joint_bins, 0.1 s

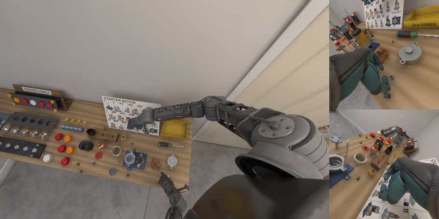R joints 29 30 -63 77 40 -33 4, 519 -108 172, 0 1 -100, 77 63 0, 5, tips 18 32 106, 18 62 108, 6 43 74, -10 40 66. L joints -14 13 -69 75 -56 -49 106, 153 -22 41, 0 -16 -99, -100 -1 0, 10, tips 18 -29 106, 18 -65 108, 6 -43 74, -10 -40 66. Torso joints 745. Base. Camera 200 -46 1027, 28 -32 -90, -75 -66 0

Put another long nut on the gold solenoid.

128 128 128 128 128 128 128 14 128 128 128 128 128 128 128 128 128 128 128 128 129 125 128 122 126 129 131 27 128 128 128 128 128 128 128 128 128 128 128 128 128 128 128 128
